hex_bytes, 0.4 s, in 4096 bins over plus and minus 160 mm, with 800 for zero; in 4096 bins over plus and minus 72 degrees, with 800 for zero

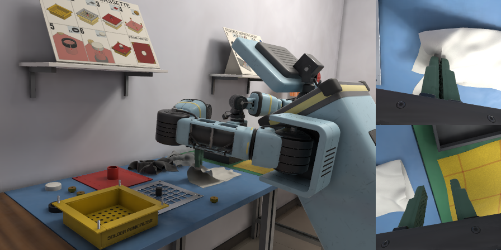R 238 308 1425, 1 100 1, 67 -1 74, 35. L 57 336 1194, 0 100 0, 67 0 75, 2. Base. Camera 410, 1 15 99, 100 -4 0

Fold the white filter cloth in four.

800800800800800800AF87EB7E45C0800800800FFF800800800
